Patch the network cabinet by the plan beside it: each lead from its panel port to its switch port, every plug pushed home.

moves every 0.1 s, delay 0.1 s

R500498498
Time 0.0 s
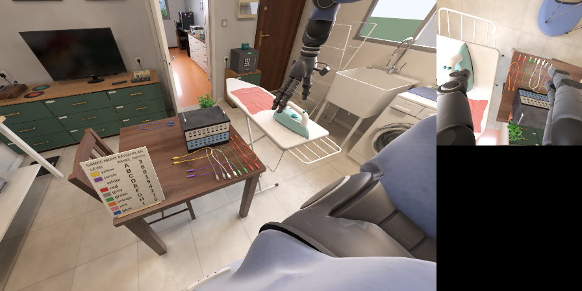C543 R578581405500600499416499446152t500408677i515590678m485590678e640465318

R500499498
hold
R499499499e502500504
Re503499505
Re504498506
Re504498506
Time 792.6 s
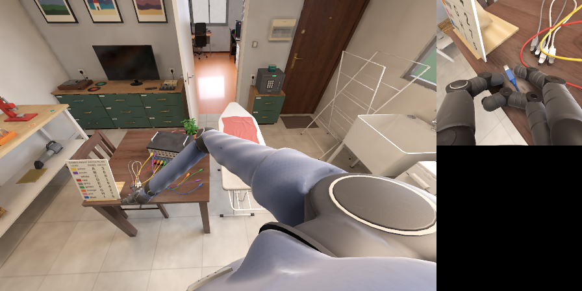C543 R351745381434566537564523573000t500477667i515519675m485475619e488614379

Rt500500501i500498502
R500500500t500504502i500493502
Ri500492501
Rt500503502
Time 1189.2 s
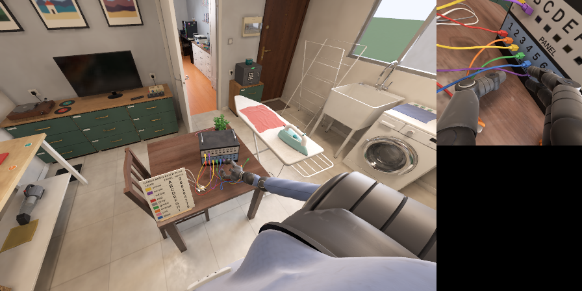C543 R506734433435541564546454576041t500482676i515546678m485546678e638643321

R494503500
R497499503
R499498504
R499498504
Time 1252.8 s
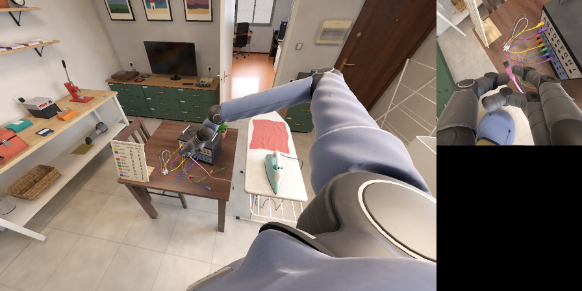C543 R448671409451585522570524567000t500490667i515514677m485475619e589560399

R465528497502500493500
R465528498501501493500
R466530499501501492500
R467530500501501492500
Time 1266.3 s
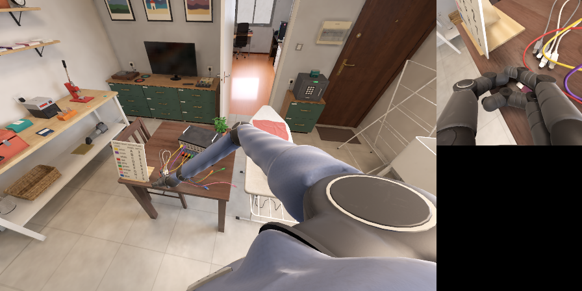C543 R390745411439567542570522568000t500487668i515499670m485475619e528614391

Rt500487501i500517507m500501501
Ri500512503
Ri500507501
hold
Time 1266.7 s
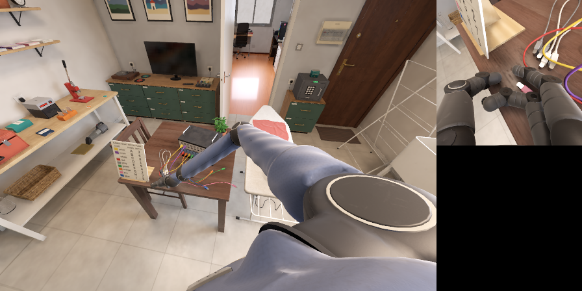C543 R390745411439567542570522568001t500473669i515518678m485475619e527614391

Rm500500501
hold
Rm500499501
Rm500499500
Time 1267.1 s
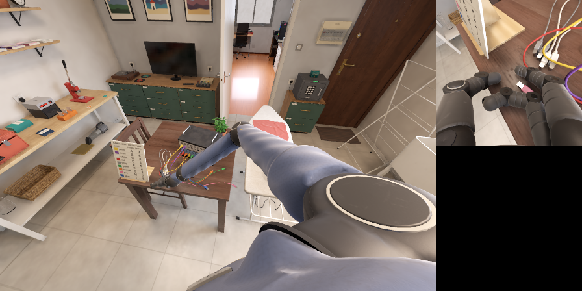C543 R390745411439567542570522568002t500472669i515520678m485474620e528614391

Rm500499499
Ri500501500m500500498
R500497500i500502501m500500498
R500488499m500501498
R499479499
R499482499i500499500m500501501
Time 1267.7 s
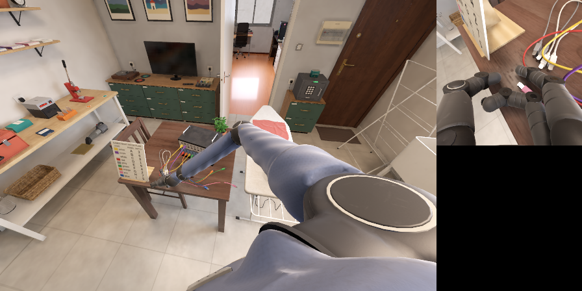C543 R390741411438567542570522568003t500472669i515522679m485475617e529612392

R500491498
Rm500500502
R499498500
hold
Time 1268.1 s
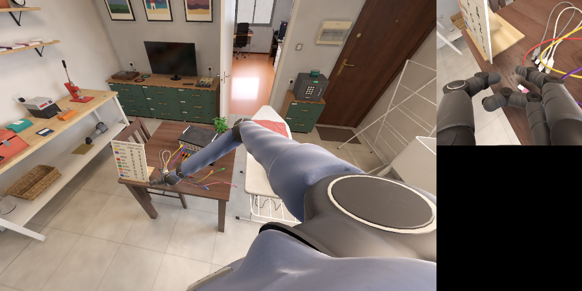C543 R390739411438567542570522568003t500472669i515521679m485475619e530611393

hold
hold
R509498499500495499500
R519498500500490498500
R524498501500488498500
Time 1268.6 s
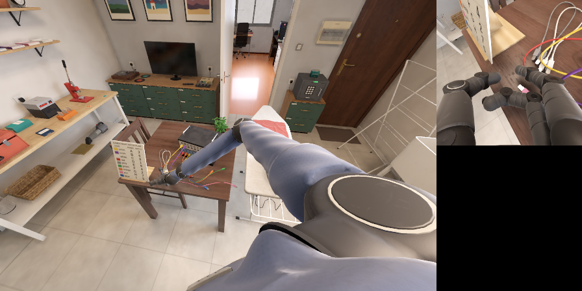C543 R392739411437567539567521571003t500472669i515521679m485475619e533608395

R524500500499488498500
R522499501499488498500
R519498501500489498500
R512499500500493499500
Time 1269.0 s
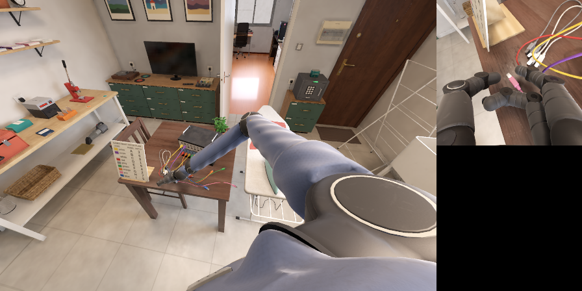C543 R401738411433569527554520582003t500472669i515521679m485475619e540602397

R506499499
R501498499500499500500
hold
hold
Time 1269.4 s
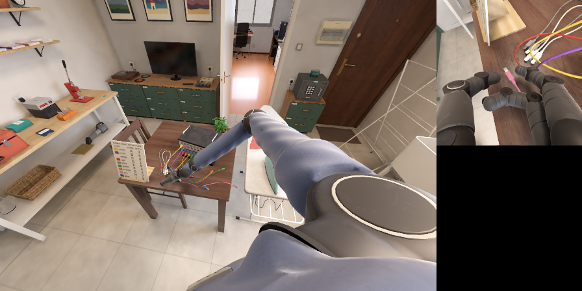C543 R404739411432570524551520584003t500472669i515521679m485475619e542602398

Rt500508499i500496499
hold
hold
Rt500502500
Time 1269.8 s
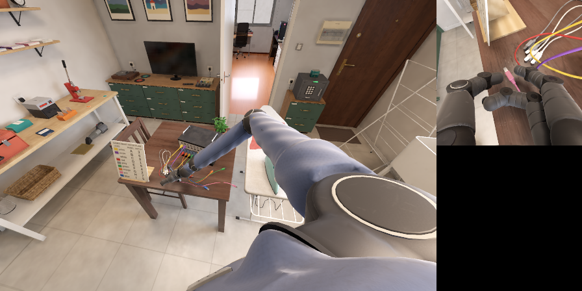C543 R404739411432570524551520584000t500479668i515517678m485475619e542602398

Ri500499500
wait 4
R500502499500499500500
R500506499
R500510499500499500500
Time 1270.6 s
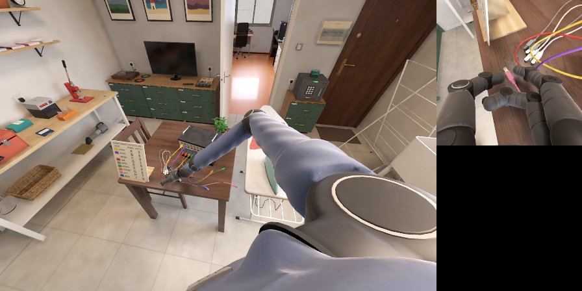C543 R404740411432570524550520584000t500480669i515516678m485475619e541602397

R499511499
R499507498
R498502498
hold
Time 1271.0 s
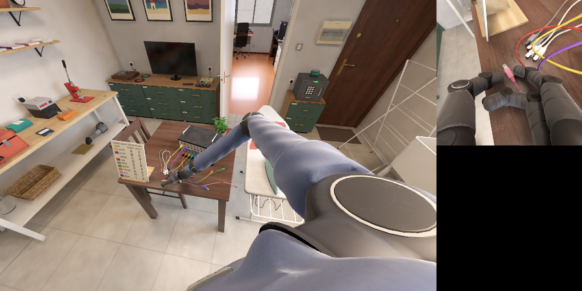C543 R403744411432570523549520585000t500480669i515516678m485475619e540605396

R498499499
hold
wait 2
R499500499
R499502499
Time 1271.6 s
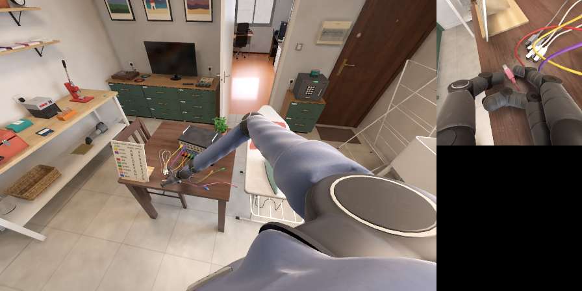C543 R403744411432570523549520585000t500480669i515516678m485475619e539605396

R499502499
hold
Rt500501499
Rt500502498i500501501
Rt500501500
R500500499t500500501i500502502
R500501499t500499501
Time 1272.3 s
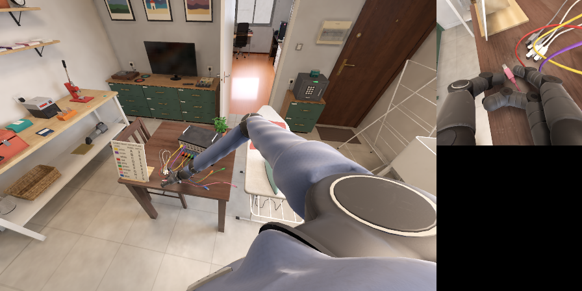C543 R403745412432570523549520585000t500481668i515516678m485475619e539606396

hold
Rt500500499i500504501
Rt500499500i500505501
Ri500506501
Rt500500501i500507502
R500501499i500507502
R500502499t500502498i500507502
Rt500501497i500507503
Rt500499497
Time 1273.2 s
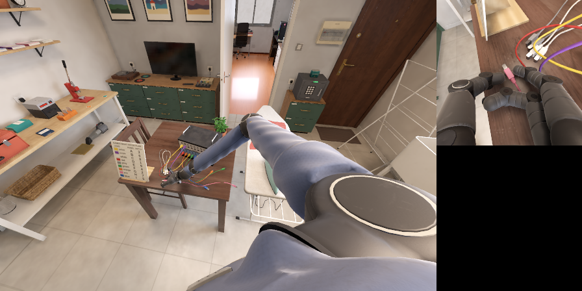C543 R402745412432569523549520585000t500481666i515516677m485475619e538606396

Rt500500499i500508504
Rt500499502i500508504
Rt500507502i500503503
Ri500482493
Rt500506501i500483492
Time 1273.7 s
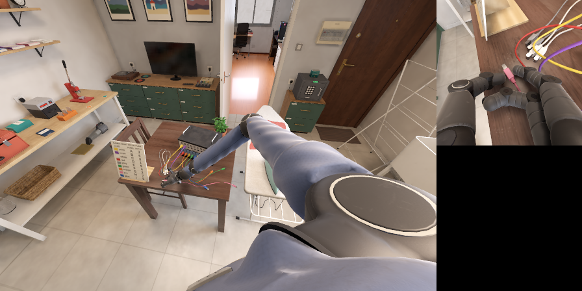C543 R402745412432569524549520585000t500485668i515513678m485475619e538606396

Rt500505499
Rt500509497i500487494
Rt500512494i500486494
R499502499500500499500t500514493i500486493
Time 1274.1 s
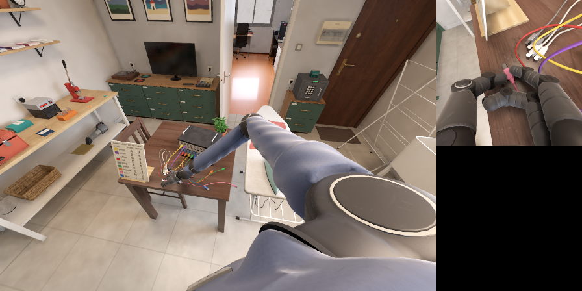C543 R402745412432569523549520585000t500485668i515510676m485475619e538606396

Rt500514493i500486493
R500502499t500516492
Rt500516492
Rt500516492
Rt500516492
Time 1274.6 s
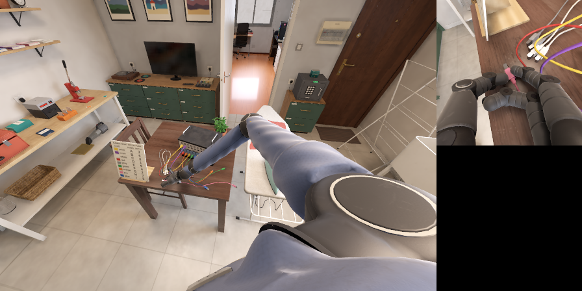C543 R402745412432570523549520585000t500487667i515511676m485475619e538606396

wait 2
R501502501t500514493
R501501501t500513493
R501500501
R501499500
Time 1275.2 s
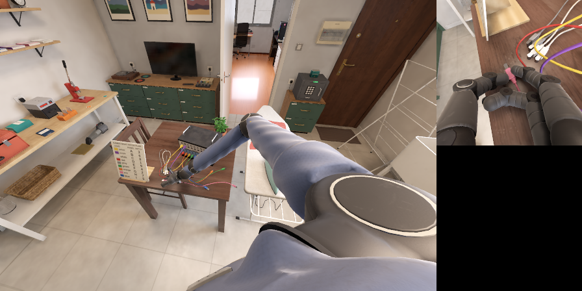C543 R402745412432570523549520585000t500488667i515512676m485475619e538606396

R501497499
R500495499
R500494499
R500493499
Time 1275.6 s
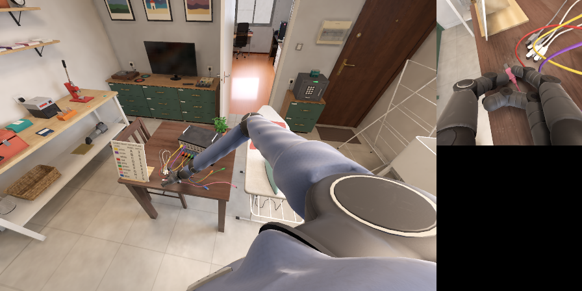C543 R403744411432570523549520585000t500488667i515512676m485475619e539605396

R500491499
R499489499e499493503
R500489499
R500490498
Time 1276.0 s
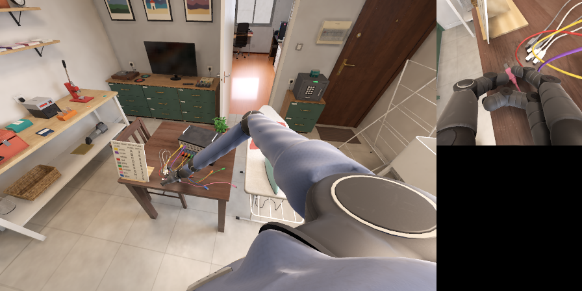C543 R402740412432570523549520585000t500488667i515512676m485475619e540601398

R500493499
R499495499
hold
hold
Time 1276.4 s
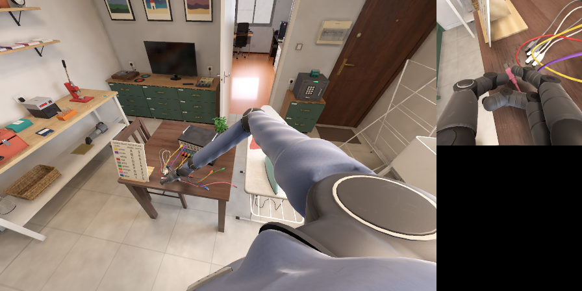C543 R402738412432570523550520585000t500488667i515512676m485475619e540600398

hold
R500495499
R499490499499501501500
R497482499497503503500
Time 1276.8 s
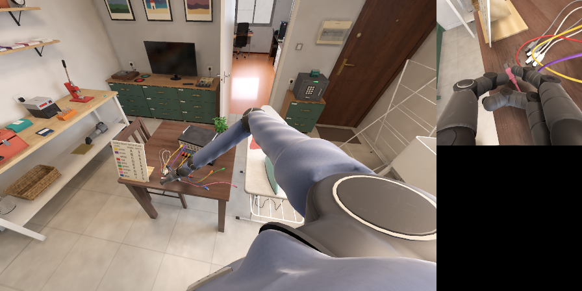C543 R403737412432570523550520584000t500488667i515512676m485475619e541599398

R497475498496504504500
R497468500495505504500
R498464500495507505500
R497463500493510507500
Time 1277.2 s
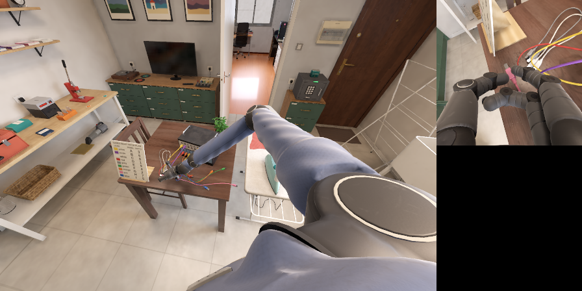C543 R401726412430568523554528579000t500488667i515512676m485475619e547595400

R499465500492513508500
R501466500491514510500
R504467500491516511500e522501498
R508469501492517512500e524505496
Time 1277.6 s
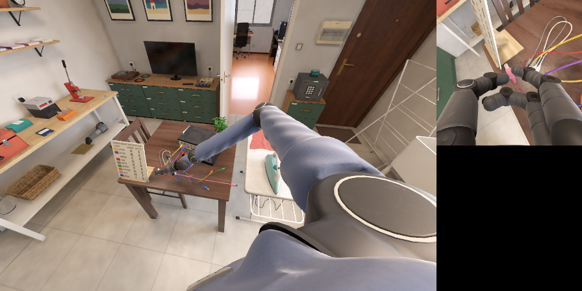C543 R402712412427562529563544563000t500489667i515513676m485475619e556594399

R511472501493518512500
R517480499494521511500t500497501
R520484498495523509500t500497500
R523489498496525507500t500498498
